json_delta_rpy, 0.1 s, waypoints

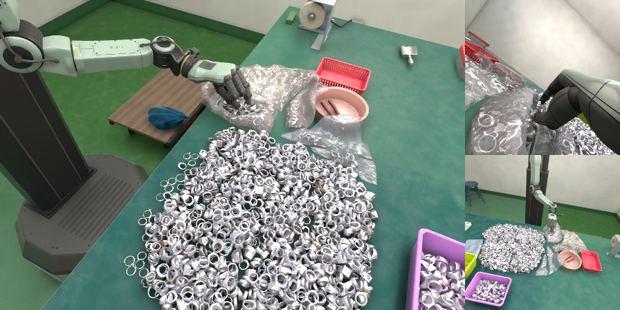R 566 276 65, 64 0 -77, 77 1 64, 11, tips 19 35 148, 21 76 151, 8 53 81, -14 49 72. Camera 814 -374 649, -24 59 -77, 90 43 5

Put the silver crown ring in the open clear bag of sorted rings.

{"arm": {"position": {"x": 0.1, "y": 0.0, "z": 0.6}, "rotation": {"roll": -0.4, "pitch": 0.2, "yaw": 0.4}, "grip": 0.08, "thumb": {"thumb_x": 0.0, "thumb_y": -0.1, "thumb_z": 0.0}, "middle": {"middle_x": 0.0, "middle_y": 0.0, "middle_z": 1.0}, "ring": {"ring_x": 0.0, "ring_y": 0.2, "ring_z": -0.4}}}
